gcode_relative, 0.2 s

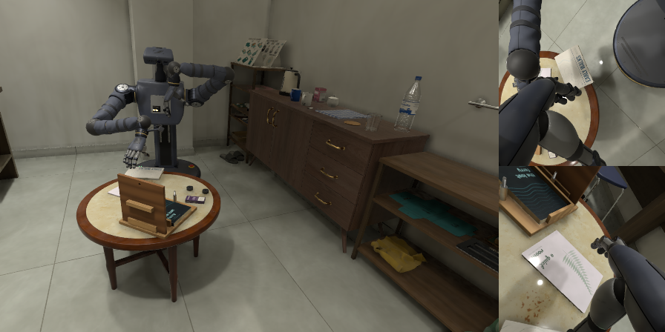R 581 -63 583, 4 3 -100, 95 -30 3, 96, tips 15 -36 106, 21 130 107, 4 130 108, -12 130 105, -30 124 85. L 377 120 827, -4 53 -85, -7 85 53, 96, tips 15 12 123, 21 -106 124, 4 -106 125, -13 -107 122, -28 -104 102. Base. Camera 1960 193 1199, -89 21 -41, 19 98 9

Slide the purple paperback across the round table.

T1 G91 G1 X37.5 Y-5.4 Z-9.3 A-0.3 B0.0 C-4.6 S96.0
